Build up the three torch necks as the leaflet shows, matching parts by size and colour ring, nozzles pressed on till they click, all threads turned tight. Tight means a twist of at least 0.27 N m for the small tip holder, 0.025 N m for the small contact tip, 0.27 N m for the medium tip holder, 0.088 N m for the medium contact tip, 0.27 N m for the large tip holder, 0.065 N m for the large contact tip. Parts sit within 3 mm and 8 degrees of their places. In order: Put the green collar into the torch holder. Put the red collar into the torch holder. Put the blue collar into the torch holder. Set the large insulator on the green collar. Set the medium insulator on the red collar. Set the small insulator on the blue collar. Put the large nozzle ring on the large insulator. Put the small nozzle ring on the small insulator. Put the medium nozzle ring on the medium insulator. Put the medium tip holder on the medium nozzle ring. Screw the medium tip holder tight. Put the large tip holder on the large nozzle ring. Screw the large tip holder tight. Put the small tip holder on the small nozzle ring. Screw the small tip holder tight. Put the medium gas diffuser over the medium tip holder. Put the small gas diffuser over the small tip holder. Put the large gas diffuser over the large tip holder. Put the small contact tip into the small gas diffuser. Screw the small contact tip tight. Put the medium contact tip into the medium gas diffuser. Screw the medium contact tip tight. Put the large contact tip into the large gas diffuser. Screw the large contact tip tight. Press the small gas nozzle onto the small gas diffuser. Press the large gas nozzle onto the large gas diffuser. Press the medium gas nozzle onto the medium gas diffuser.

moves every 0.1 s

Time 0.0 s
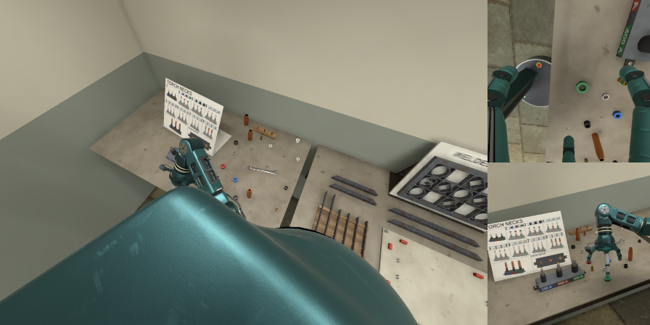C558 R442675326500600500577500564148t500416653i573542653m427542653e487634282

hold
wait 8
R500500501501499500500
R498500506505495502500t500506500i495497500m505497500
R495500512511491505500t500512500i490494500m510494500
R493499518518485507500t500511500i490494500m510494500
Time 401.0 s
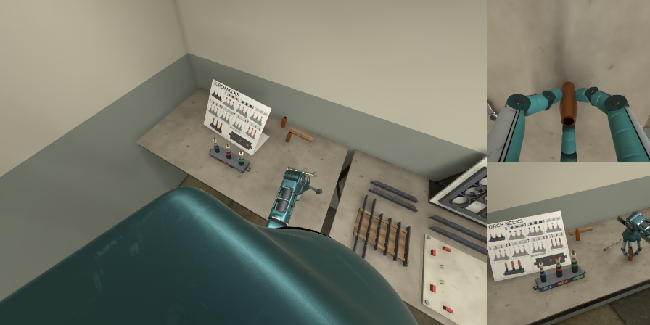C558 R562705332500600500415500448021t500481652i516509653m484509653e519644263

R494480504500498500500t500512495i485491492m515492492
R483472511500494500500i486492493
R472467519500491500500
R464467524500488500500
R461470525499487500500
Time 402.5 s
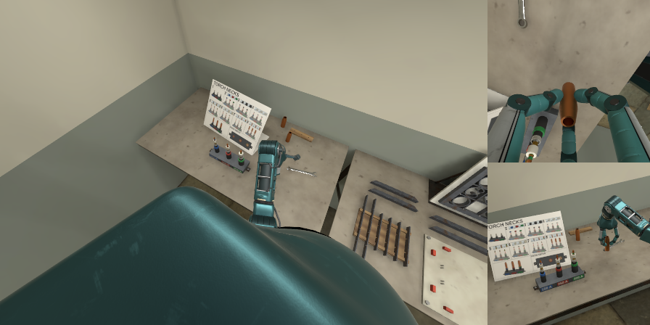C558 R533678351500600500437500422019t500482652i515509652m485509652e514641275

B516500519
R501501501 B528501534
R502502503 B539502547
B548503557
B556503565
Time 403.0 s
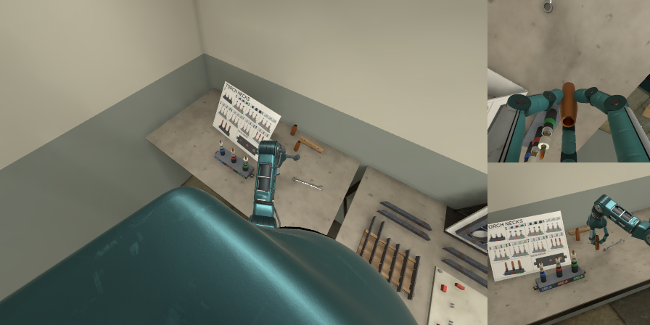C558 R533678351500600500437500422019t500482652i515509652m485509652e514641276

R500501502500499500500 B561504570
B564505575
B565505576
B564505572
B560504568
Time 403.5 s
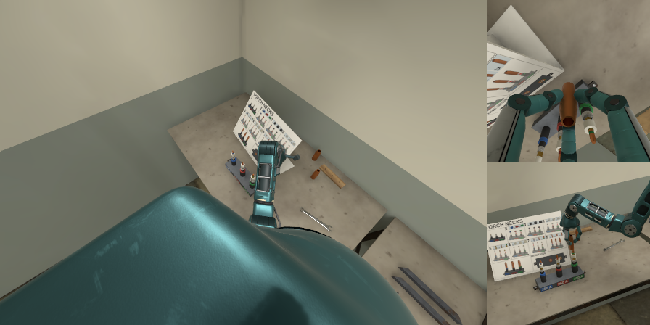C558 R533678351500600500438500422019t500482652i515509652m485509652e515641278

R499499500 B554503561
B546503553
B537502543
B526501529
B514501515
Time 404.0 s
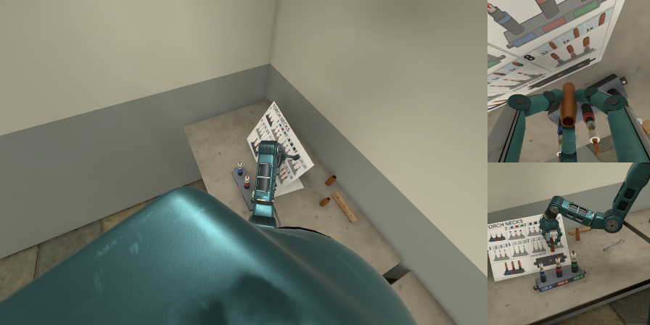C559 R532678351499600500438500422019t500482652i515509652m485509652e513641274

R500499497
hold
Rm513493494
hold
R501500501500501500500
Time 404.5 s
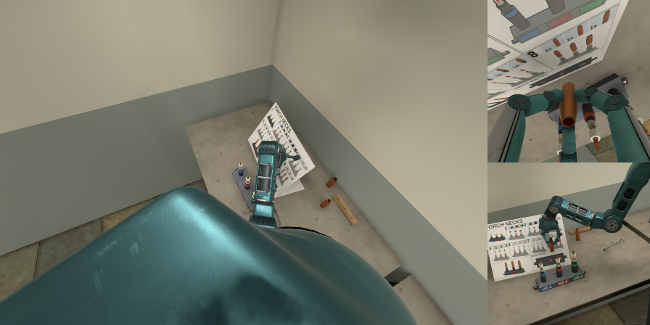C558 R533678351500600500438500422019t500482652i515509652m485509652e514641275

hold
hold
hold
R494489500500499500500 B500500500
R488480502500497500500
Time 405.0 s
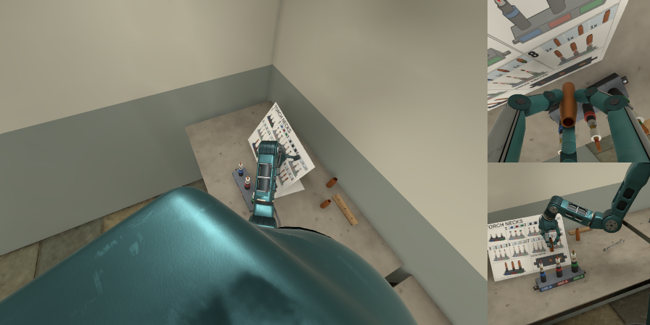C558 R533678351500600500437500422019t500482652i515509652m485509652e514641275

R475474507500493500500
R462473510500490500500
R454474512500488500500
R452477511500487500500
R451481512500487501500
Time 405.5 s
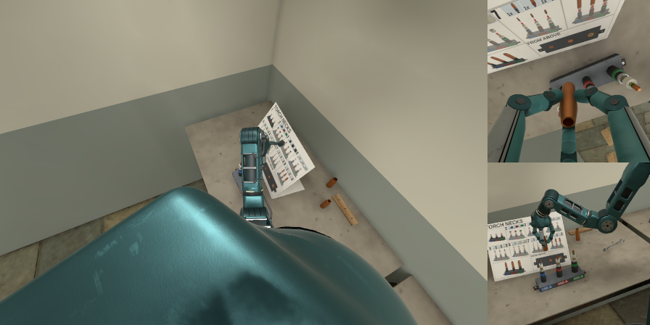C558 R515664355500600501451501413019t500482652i515509652m485509652e507637282

R453487511500488501500
R465498508499491500500
R479507505500494500500
R491506503
hold
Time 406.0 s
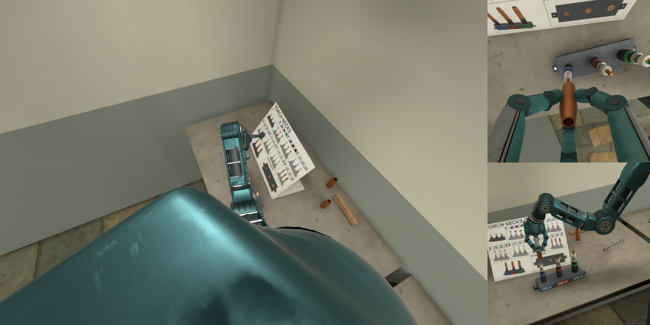C558 R496662360500600500466500406019t500482652i515509652m485509652e501635285

R501499499500500501500
hold
R500500500
R500501501
R500507501
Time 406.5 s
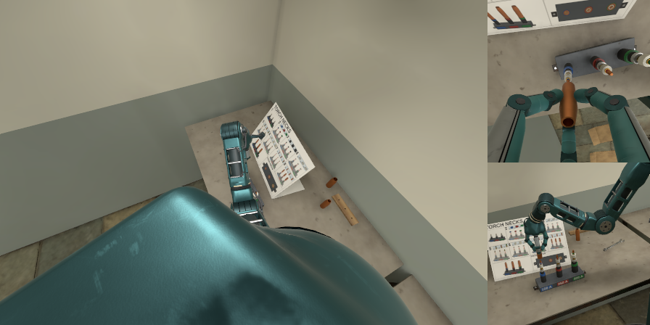C558 R496662360499600500467500406019t500482652i515509652m485509652e501635285

R500513500
R500520500
R500524500
R500526499
R500526500
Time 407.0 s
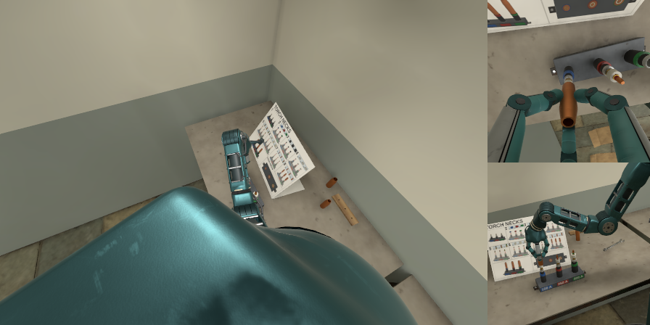C558 R496673360499600500466500406019t500482652i515509652m485509652e502637282

R500523500
R501518500
R501509500
R500504499
hold
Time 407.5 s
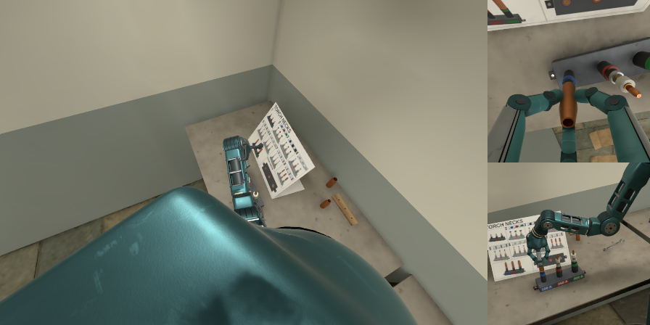C558 R496680361499600500466500406019t500482652i515509652m485509652e502638280

hold
Rt500514493i483490490m518490490
R500504499t500524486i471483479m530483478
R500507499t500533478i462478466m539478465
R501510499t500533478i462478466
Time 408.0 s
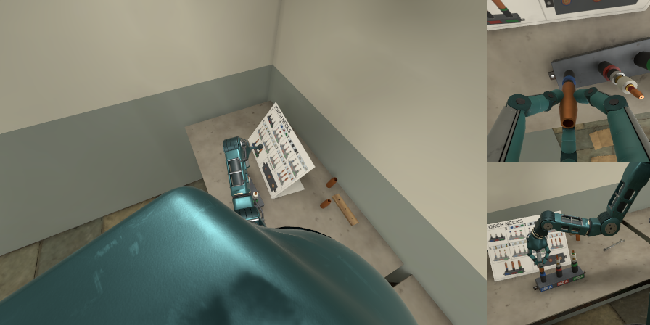C558 R496681360499600500466500406017t500483652i514508652m486508652e502638280

R501512499i462478466
R500515499
R500518498
R500517499
R500513499
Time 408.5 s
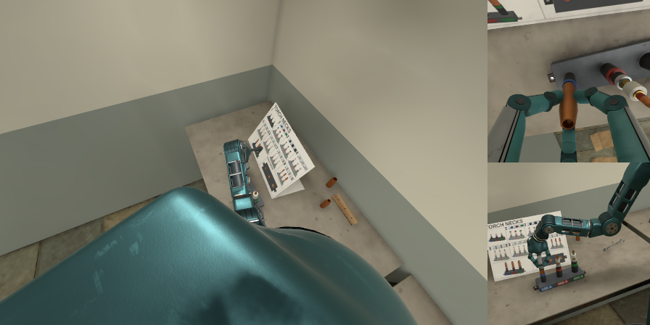C558 R496686361499600501466501406016t500484651i514508651m486508651e502638280

R500509498
hold
hold
R500506499
R500503499
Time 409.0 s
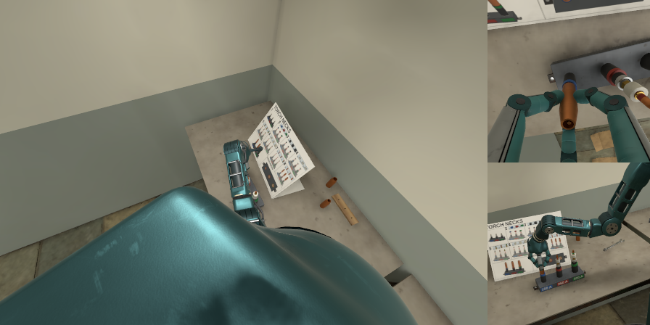C558 R496686361499600501466501406016t500484651i514508651m486508651e502638280

R500500499
R500497499
hold
hold
R500499498t500525485i469482476m531482476
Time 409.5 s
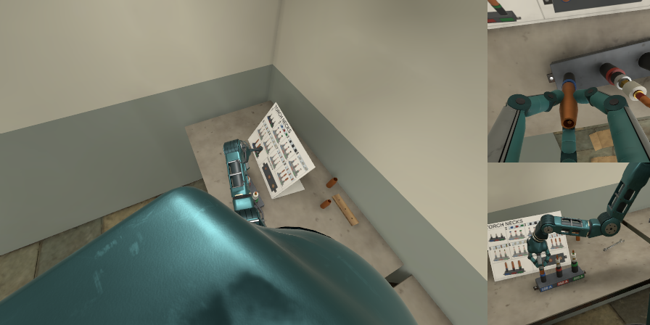C559 R496685360499600500466500406016t500484651i514508651m486508651e502638279

R500500499t500509496i488493494m512493494
Rt500499500i500500501m500500501
Rt500499500i501500500m499500500
Rt500499499i501501499m499501499
R500499499t500499499i501501499m499501499
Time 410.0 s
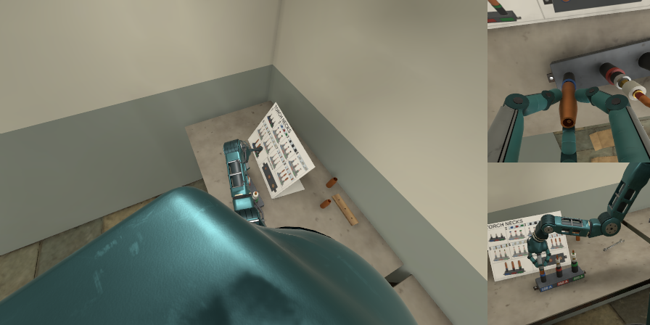C558 R496685360499600500466500406021t500480652i516509652m484509652e502638279

R500489499t500496500i505503500m495503500
R501477499t500494500m494503500
R502462499500501500500t500494501
R506452497501502500500t500497501i503502501
R516452490502506501500t500497501i504503501m496502501
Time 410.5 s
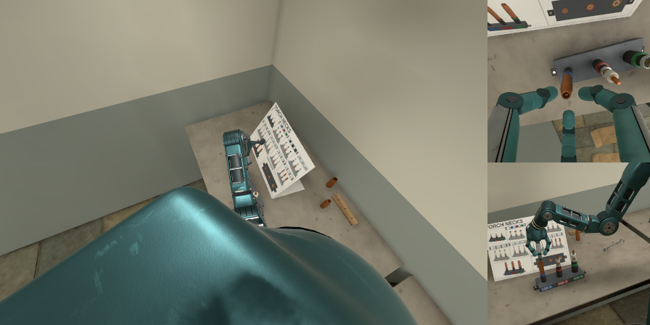C558 R497670359499600501465501406034t500473652i521512652m478513652e502637282

R528460482503511502500i504502500
R537471476504515502500t500498500
R543481472505517502500
R545489471505518502500
R545495471506518501500
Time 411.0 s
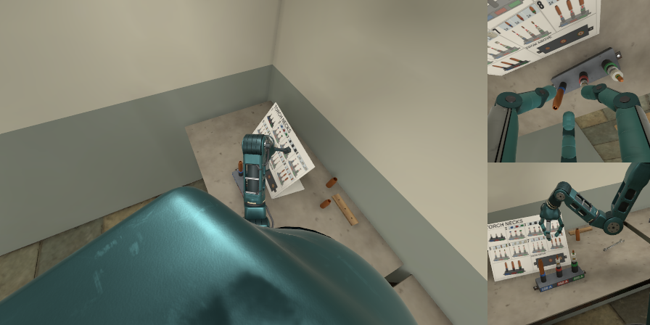C558 R519655346497599512438508422041t500471653i525514652m475514653e509641275

R545498471506518501500
R545500471506518500500
R545500471506518500500
R544501472506518499500
R546501474506517498500
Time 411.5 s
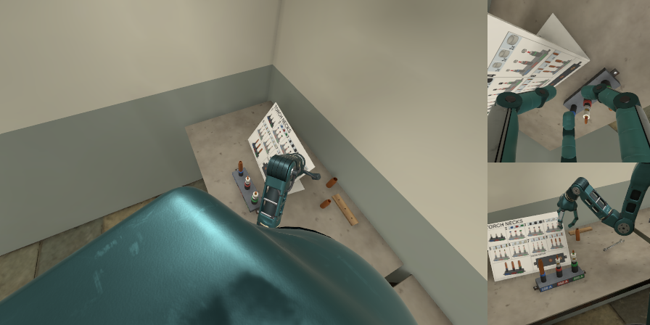C558 R543655330502597525416516448041t500471653i525514652m475514653e514645260

R548500477506517498500
R550500482505517498500
R552501488505517498500
R554501495505515497500
R554500501504513497500
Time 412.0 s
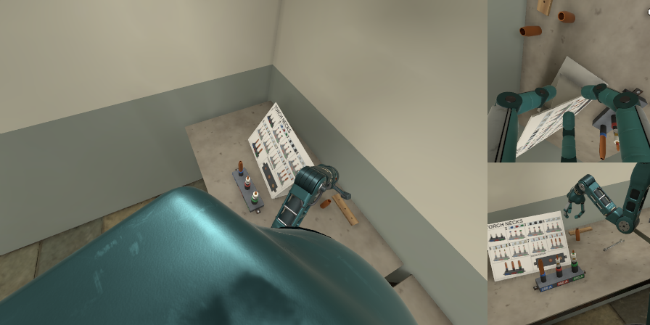C558 R569655323513594532406522474041t500471653i525514652m475514653e518646256

R553500510503511498500
R552500517503509498500
R550502523502507497500
R547505527502506498500
R544512528502505498500
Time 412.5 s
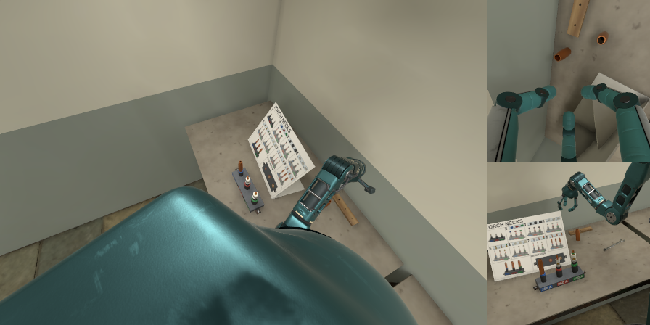C558 R599657334521592534404525492041t500471653i525514652m475514653e531641267

R541521527501505498500
R535532523501504498500
R527541518
R518548513501502499500
R511549509
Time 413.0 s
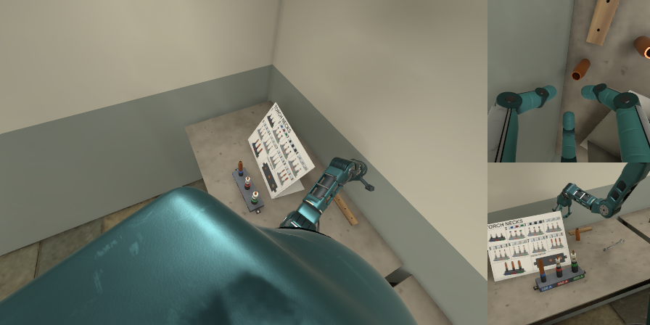C558 R615678343524591533404526498041t500471653i525514652m475514653e539635274

R504541505
R501529502
R499515501
R499505501
hold
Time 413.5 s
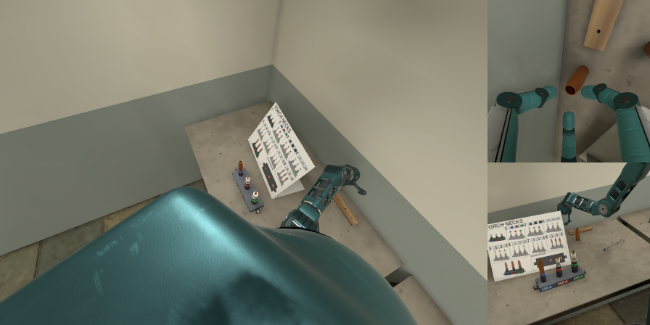C558 R616688344525591534404527498041t500471653i525514652m475514653e540634275

hold
hold
hold
R501508502
R503516504
R503521504
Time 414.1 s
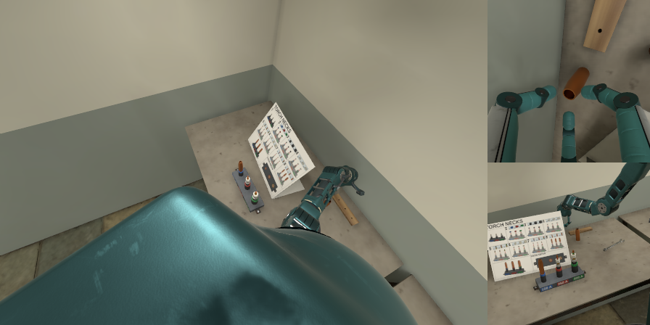C558 R617692345525591534404527498041t500471653i525514652m475514653e542633277

R503523503501500499500
R501525501
R500523500
R499517500
R500510500
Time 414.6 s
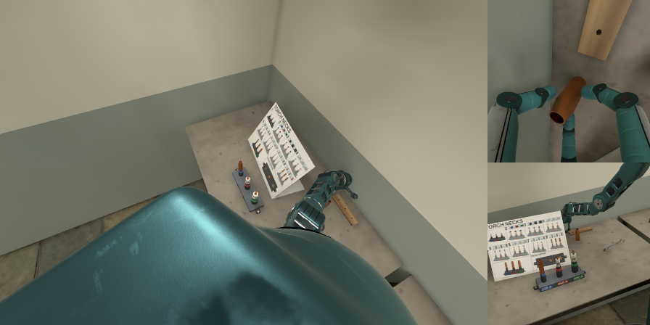C558 R617704345525590535404528498041t500471653i525514652m475514653e545629280

R500505500
R500502500
hold
Rt500503500i498499500m503498500
Rt500505500i496498500m505497500
Rt500505500
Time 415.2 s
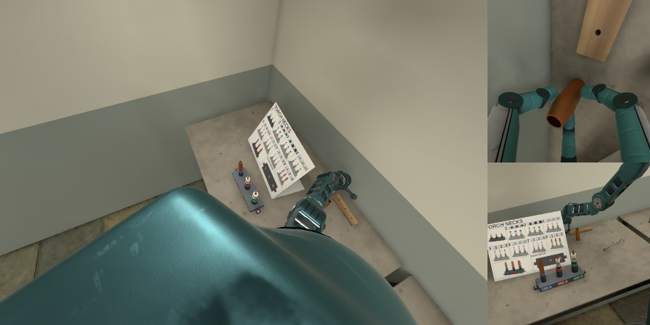C558 R617705345525590535404528498038t500473652i524514652m476514653e546628281

Rt500505500i496498500m505497500
Rt500500499i496498500m505497500
Ri496498500m501499499
Rt500499500i496498500
Rt500503499i498499499m505497498
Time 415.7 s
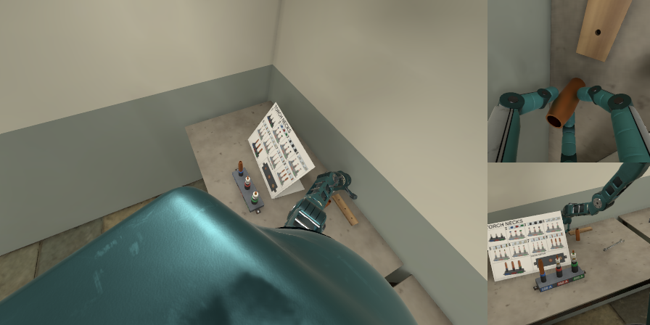C558 R617705345525590535404528498030t500474652i519511653m480511653e546628281

Rt500508498i494496497m510494496
Rt500510497i492495496m512493495
Ri492495496
Rt500508497
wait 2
R500489500
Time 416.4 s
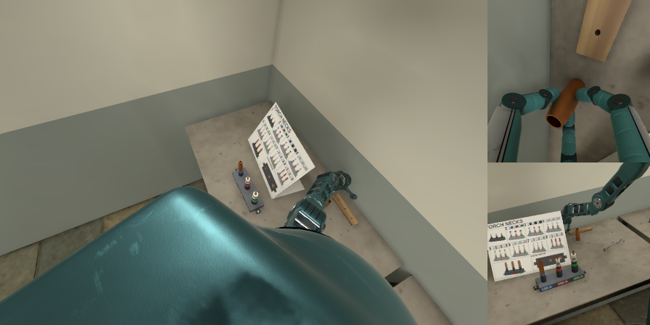C558 R617705345525590534404528498027t500476652i518510652m482511652e546628281

R499478499
R493468495
R487462490t500509496i494496497m511493495
R477463484500498500500t500510496i493495497m512492495
R467468478t500511496i492495496m513491494
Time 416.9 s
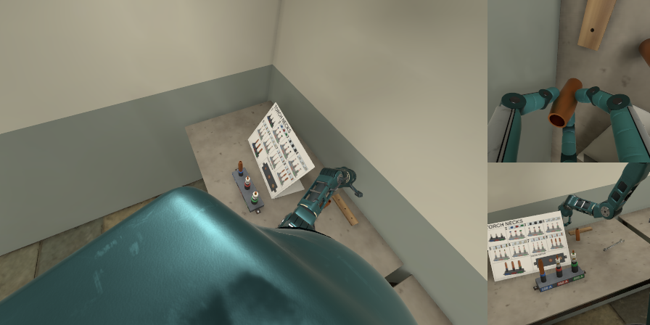C558 R613690342526590535404528498026t500476652i517510651m482510652e536637271

R460476473500497500500t500512495i491494495m514490493
R457483470500497501500m514490492
R455490468499497501500i492494496m513490493
R454494469499497500500t500511495m513490492
R453495471500496500500m513490492
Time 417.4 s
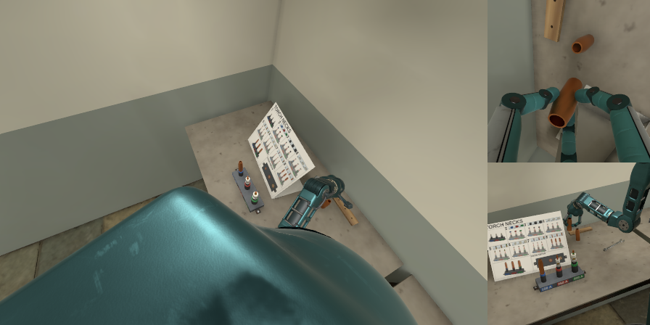C558 R591680327523590536404528492025t500476652i516509651m482510653e518646252

R451493474500495500500i492494496m513489493
R449491478500493501500i492494496m513489493
R449490483500492501500i492494496m512489493
R449488488500490500500i492494496m513489493
R448485492500489500500i492494496m512489493
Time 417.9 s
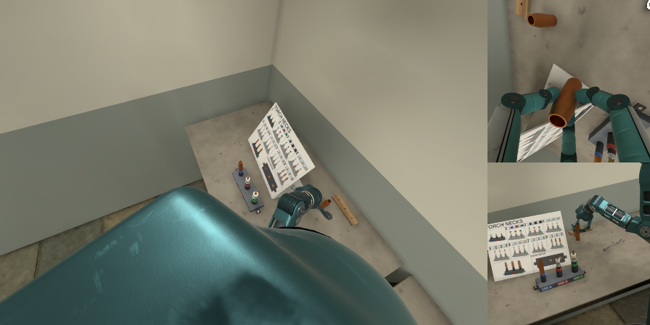C558 R563675315519590538406528481025t500476652i516509651m482510653e505647233

R448483498500487501500i492494496m512489493
R449481503500486501500i492494496m512488493
R449481507500485501500t500512495i493494496m512488493
R449481509500484500500i493494496m512488492
R449482510500484500500i493494496m512488492
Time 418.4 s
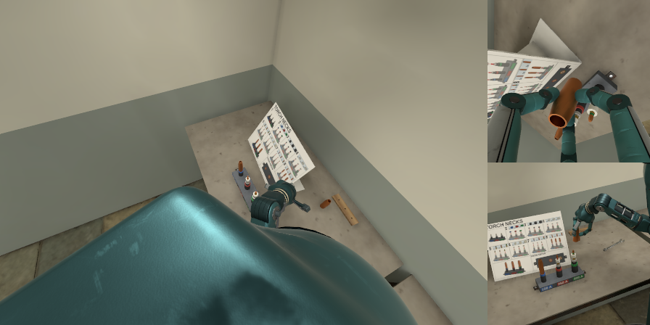C558 R532664316508590542415528455025t500476652i516509651m482510653e508646225

R450485511500484501500i493494497m512488493
R458493509500486501500i493494497m512488493
R471503507500491501500i493494497m512488493
R484506504500495501500i493494496m512488493
R494503502i493494496m512488493
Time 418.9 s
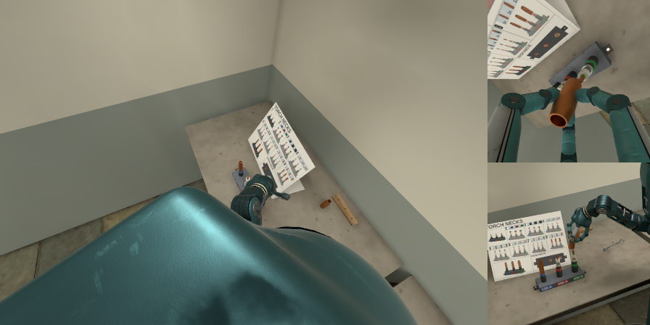C558 R513662320499591542426528439025t500476652i516509651m482510652e512647228

Ri493494496m512488493
Ri493494496m512487492
Ri494494496m512487492
R500499500498503500500i494494496m512487492
R500499501494507500500i494494497m512487493
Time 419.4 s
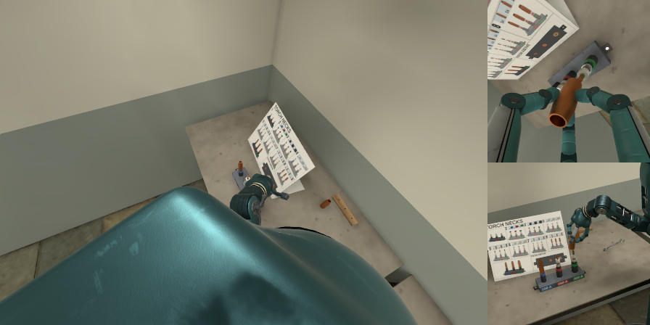C558 R513662320500591540424526440025t500476652i516509651m482510652e512647229

R500498502490509501500i494494497m511487493
R500498502489510501500i494494497m511487493
R500499501492508501500i494494497m512487493
Ri494494497m512487493
R500499499i494494497m512487493
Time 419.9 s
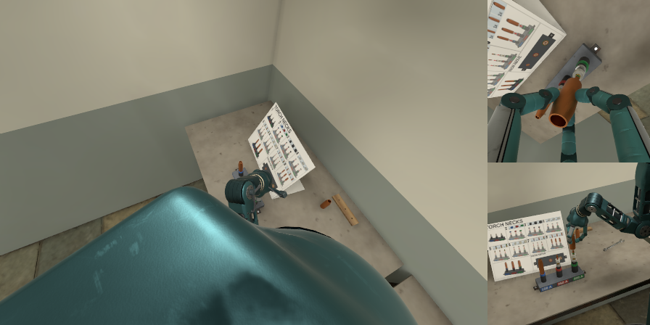C559 R513662320503596528417518447026t500476652i517510651m482510653e509648241

Ri494494497m512487493
Ri495494497m512487492
R500504500i495494497m512487492
R500511500i495494497m512486492
R500518499i495494497m511487493
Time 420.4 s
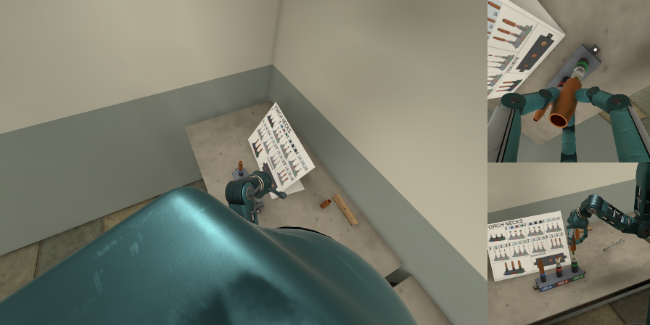C558 R513664320503596528417518447026t500476652i517510651m482510653e509648240

R500522499i495494497m511487493
R500525499i495494497m511486493
R500525500i495494497m511486493
R500523500i495494497m511487493
R500519500i495494497m511486492
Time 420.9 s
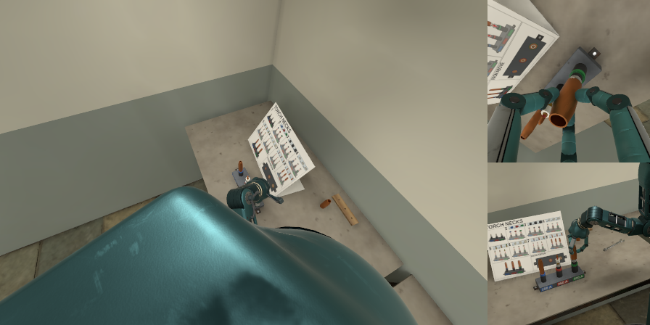C558 R513678320503596528417518447026t500476652i517510651m482510653e511647234

R500513500i495494497m511486492
Rt499512495i495494497m511487493
R500502499t499512495i496494497m511487493
Rt499512495i496494497m511487493
Rt499512495i496494497m511487493
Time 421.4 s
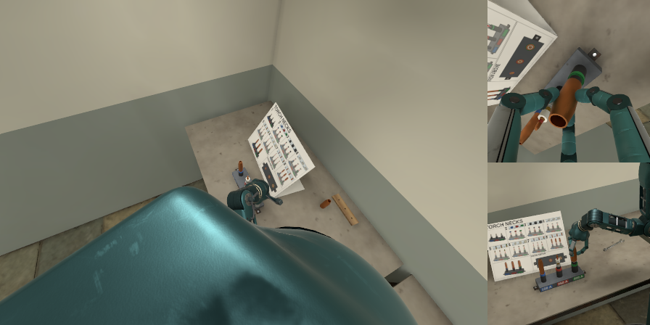C558 R513680320503596529417518447025t500476652i517510651m482510652e511647233

R500502500t499523489i483487490m522480484
Rt499533480i471480477m535474470
R500505500t499536477i468479474m538473466
R500508500i469479474m537473465
R500511500t499535477i469479475m537473465
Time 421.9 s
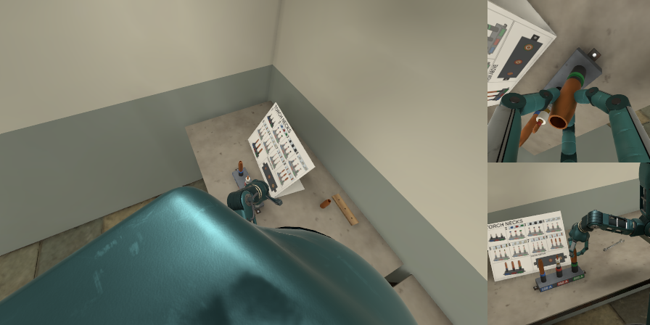C558 R513682321503596529417518447023t500477651i515509650m483510652e511647233

R501513500t499534478i470480475m537473465
R501516500i470480475m537473466
R501516500t499534479i470480476m537473467
R500513500t499534479i470480476m537473466
Rt500533480i466480471
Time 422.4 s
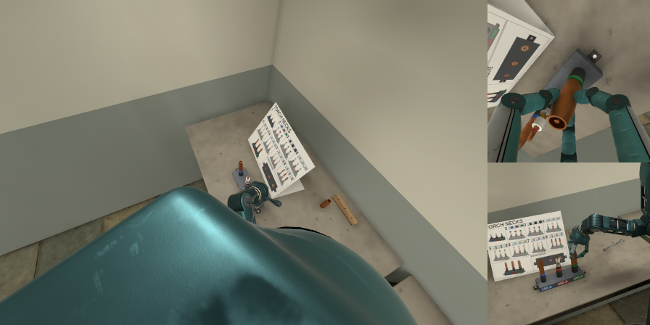C558 R513685321503595530417519447023t500477651i515508650m483510652e512647232

hold
hold
hold
R500505501
R500502501
R500499501
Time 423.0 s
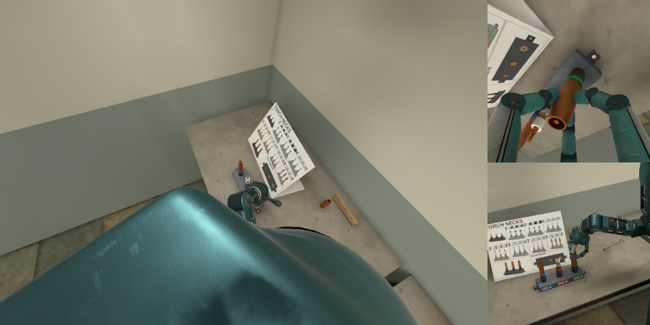C558 R513685320503596528417518447023t500477651i514508649m483510652e511647232

R500497500
R501497500
R501497500
hold
hold
R500498500t500518492i481489488m523487486
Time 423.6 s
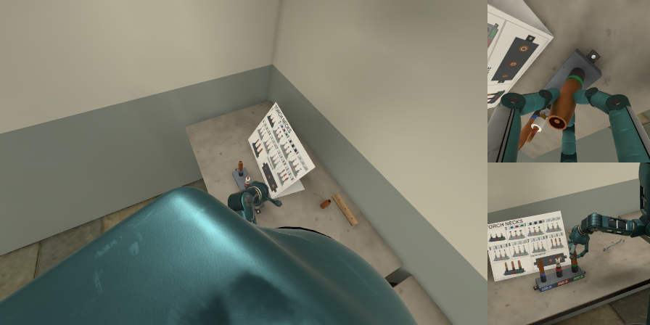C558 R513685320502596528417518447023t500477651i514508649m483510652e511647231

R500499500t500499500i499500500m501500500
R501500500i501500500m499500500
Rt500499500i501501500m499500500
Rt500499499i501501499m499500499
R500499500t500498499i502501499m499501499
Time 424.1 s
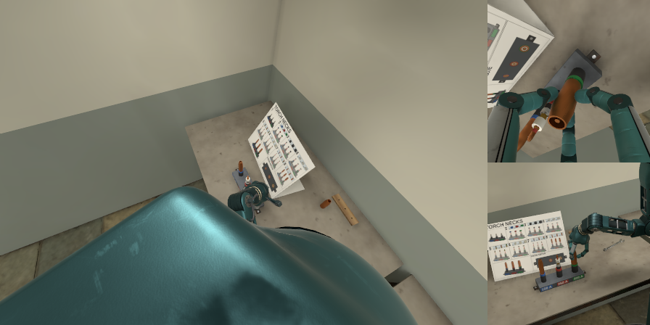C558 R513685320503596528417518447029t500474652i516509650m480512652e512647231

R500491500t500497500i503502500m498501500
R500480500m498501499
R501473500t500500501i501501500m499501500
R505471500499501500500t500502500i502501501
R520478499498503500500t500501500i503502501m498501500
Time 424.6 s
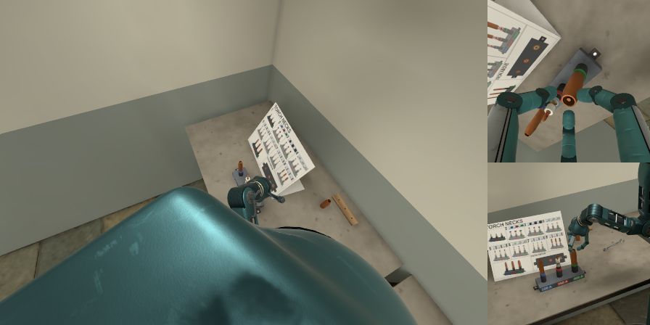C558 R515673320503596528417518448033t500473652i519511650m478513652e511647235

R535488500496505501500i504503502m498501500
R545497500495506501500i504502502
R550503499495507500500t500499501
R551506499496507500500i502501501
R551507499496507500500
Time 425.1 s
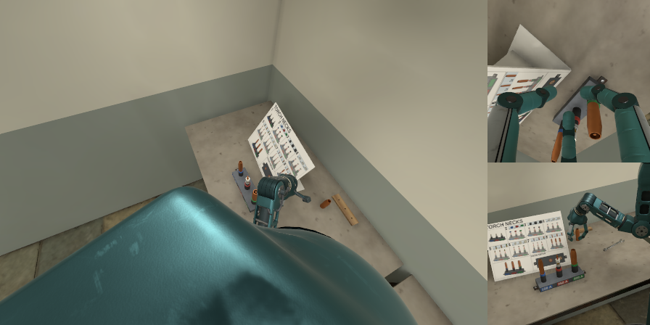C558 R540673319504598520411512457039t500472653i524514652m476514652e509648242

R551508499495507500500
R551509499495507500500
R551509500496508501500
R551509500496508501500
R551509499496507500500
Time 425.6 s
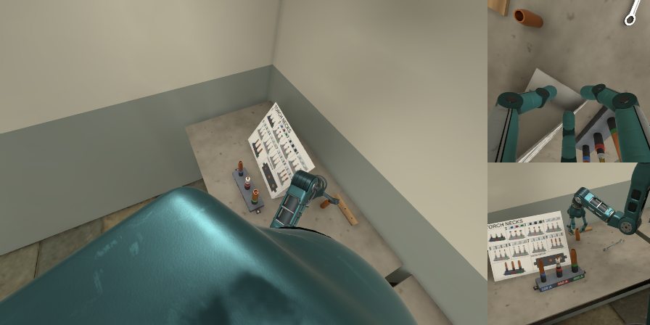C558 R566677319503599511406507467039t500472653i524514652m476514652e517646254

R550510499496507500500
R550511499496507501500
R549513499496507501500
R548515500496507501500
R544517500496506501500
